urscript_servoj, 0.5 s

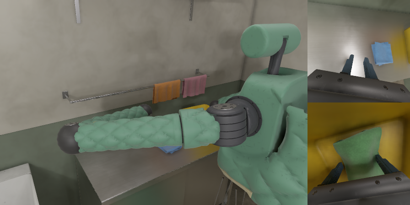R joints 66 73 -97 107 72 -63 -129, 636 -502 36, 0 0 -100, 20 98 0, 98. L joints 79 51 -97 122 51 -58 60, 723 117 212, 42 -28 -86, -40 -91 10, 30. Torso joints 921. Base. Camera -270 881 948, 70 -59 -40, -64 -77 3
servoj([1.1466, 1.2749, -1.6904, 1.8733, 1.2559, -1.0998, -2.2582]) # right
rq_move(29) # right
servoj([1.3704, 0.8852, -1.6925, 2.1351, 0.8973, -1.0094, 1.0400]) # left
rq_move(185) # left
set_torso([0.921])
set_base([0.000, 0.000, 0.0000])

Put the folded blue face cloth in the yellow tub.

servoj([1.2292, 1.3287, -1.6494, 1.9646, 1.3107, -1.2101, -2.2536]) # right
rq_move(38) # right
servoj([1.3689, 0.8852, -1.6930, 2.1344, 0.8957, -1.0080, 1.0402]) # left
set_torso([0.922])
set_base([0.000, 0.000, 0.0001])
